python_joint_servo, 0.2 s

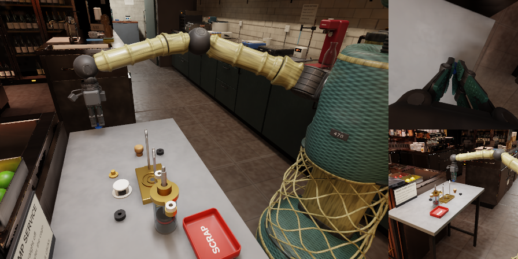R joints 118 48 39 54 -58 -78 -171, 875 -673 65, 0 0 -100, -25 -97 0, 7. Torso joints 481. Base. Camera 1037 231 496, -53 -70 -48, -81 59 3
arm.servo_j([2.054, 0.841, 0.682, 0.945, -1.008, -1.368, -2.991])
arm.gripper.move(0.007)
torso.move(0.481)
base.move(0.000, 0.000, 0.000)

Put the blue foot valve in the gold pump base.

arm.servo_j([2.093, 0.827, 0.681, 1.021, -1.015, -1.370, -2.914])
arm.gripper.move(0.000)
